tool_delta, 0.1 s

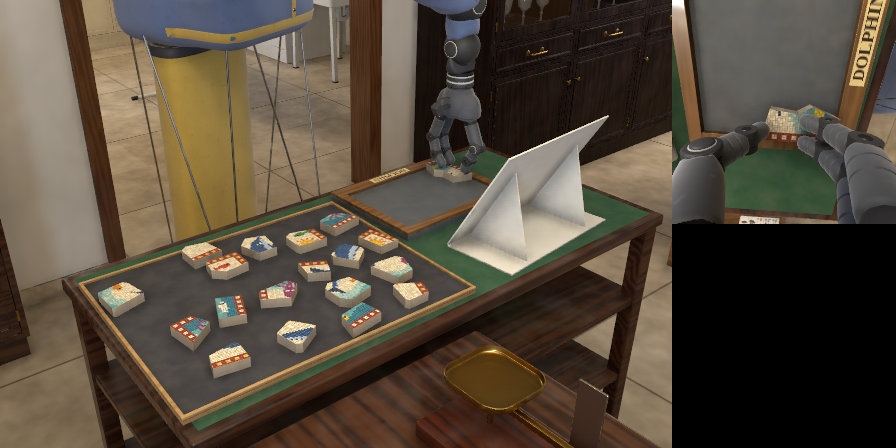R 261 656 1575, 0 100 0, -62 0 78, 36, tips 0 -30 177, 15 28 178, -15 29 178. Camera 710, -1 46 89, 100 2 0

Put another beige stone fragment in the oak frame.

R501499490500500501499t500500500i500500500m500499500
